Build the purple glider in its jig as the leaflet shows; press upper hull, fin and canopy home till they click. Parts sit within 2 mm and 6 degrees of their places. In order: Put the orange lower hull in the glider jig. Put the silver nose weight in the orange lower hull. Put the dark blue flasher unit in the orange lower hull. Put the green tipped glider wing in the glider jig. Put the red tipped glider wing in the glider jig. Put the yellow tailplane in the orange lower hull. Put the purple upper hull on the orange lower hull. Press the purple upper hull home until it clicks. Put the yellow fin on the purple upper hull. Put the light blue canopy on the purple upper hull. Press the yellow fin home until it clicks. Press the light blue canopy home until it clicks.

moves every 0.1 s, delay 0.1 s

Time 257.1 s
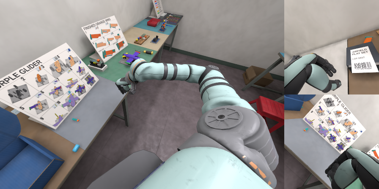C551 R480608340500600499410500543000t518536568i515537604m505537562e574569340 L332607162495598521597500523019t513476604i518445605m504445606e427581134 E466546

B459559460
B459559461
B460558462
B461556463
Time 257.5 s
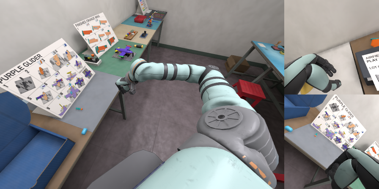C551 R480608340500600500410500543000t518536568i515537604m505537562e574569341 L332607162495598521597500523019t513476604i518445605m504445606e427581134 E466546

B463554464
B464552465
B466548467
B468545470
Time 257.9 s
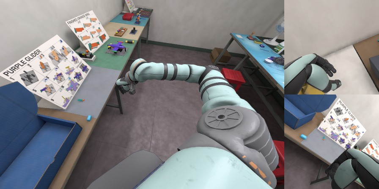C551 R480608340500600500410500543000t518536568i515537604m505537562e575569340 L332608162495598521597500523019t513476604i518445605m504445606e427581134 E466546

B471542472
B473538475
B476533478
B480528481
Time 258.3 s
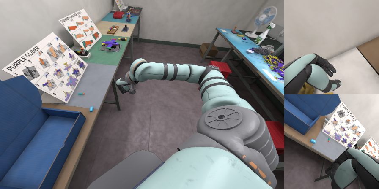C551 R480608341500600500410500543000t518536568i515537604m505537562e575569339 L332608162495598521597500523019t513476604i518445605m504445606e426581134 E466546

B483523484
B486518487
B490514490
B495508494
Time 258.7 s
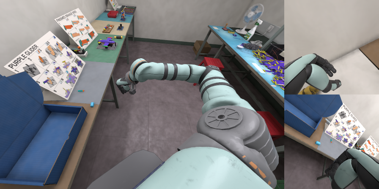C551 R480608341500600500410500543000t518536568i515537604m505537562e575569337 L332608163495598521597500523019t513476604i518445605m504445606e426581133 E466546

B498503497
B497502493
B492505481
B487509468
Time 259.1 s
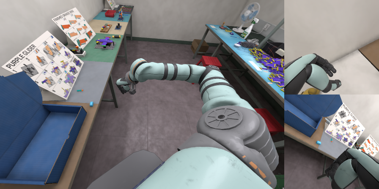C551 R480608340500600499410501543000t518536568i515537604m505537562e575569336 L332607162495598521597500522019t513476604i518445605m504445606e426581131 E466546

B483513456
B479516446
B476518438
B474520432
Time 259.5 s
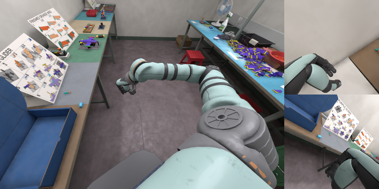C551 R480608340500600500410500543000t518536568i515537604m505537562e572569339 L332607162495598521597500523019t513476604i518445605m504445606e427581131 E466546

B472522427
B471523426
B472522426
B473521429
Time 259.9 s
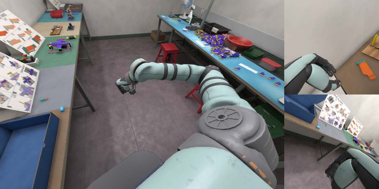C551 R480608340500600499410500543000t518536568i515537604m505537562e571569339 L332607162495598521597500523019t513476604i518445605m504445606e427581131 E466546

B475519434
B477517442
B481514451
B485511462
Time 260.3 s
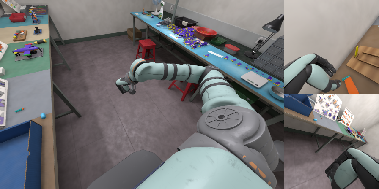C551 R480608340500600500410500543000t518536568i515537604m505537562e573569339 L332608162495598521597500523019t513476604i518445605m504445606e426581132 E466546

B490508474
B495504487
hold
hold
